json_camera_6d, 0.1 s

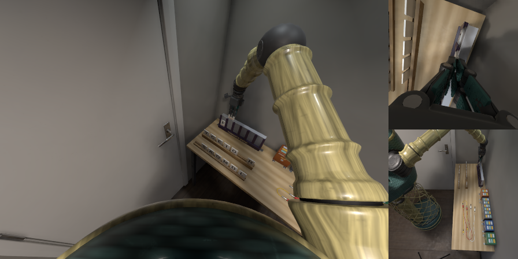R 277 -119 1050, 0 67 74, 67 -55 50, 4. Base. Head 2 48. Camera 1692, 0 -67 -74
{"arm": {"position": [0.277, -0.119, 1.050], "rotation": [-0.739, -0.503, 0.447, 0.673, -0.548, 0.497], "gripper": 0.004}, "base": [0.000, 0.000, 0.000], "head": [0.035, 0.839]}

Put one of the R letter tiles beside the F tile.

{"arm": {"position": [0.283, -0.114, 1.060], "rotation": [-0.739, -0.504, 0.447, 0.674, -0.551, 0.493], "gripper": 0.000}, "base": [0.000, 0.000, 0.000], "head": [0.035, 0.838]}
